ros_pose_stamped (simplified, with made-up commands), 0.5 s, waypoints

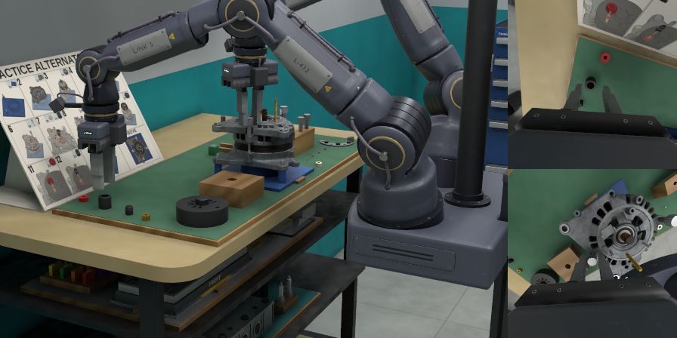R 419 74 151, 0 0 -100, -49 -87 0, 22. L 590 348 67, 0 0 -100, 20 -98 0, 38. Base. Camera -387 1596 547, 44 -85 -28, -89 -46 1
right_pose: {position: {x: 0.4186, y: 0.0737, z: 0.1514}, orientation: {x: -0.968, y: 0.252, z: -0.001, w: 0.001}}
right_gripper: {position: 0.0219}
left_pose: {position: {x: 0.5902, y: 0.3485, z: 0.0670}, orientation: {x: -0.995, y: -0.102, z: -0.001, w: 0.000}}
left_gripper: {position: 0.0383}
base: {forward: 0.0000, left: 0.0000, turn_left: 0.000}

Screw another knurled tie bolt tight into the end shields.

right_pose: {position: {x: 0.4182, y: 0.0746, z: 0.1515}, orientation: {x: -0.957, y: -0.291, z: 0.000, w: 0.001}}
left_pose: {position: {x: 0.5903, y: 0.3484, z: 0.0671}, orientation: {x: -0.995, y: -0.102, z: -0.001, w: 0.001}}
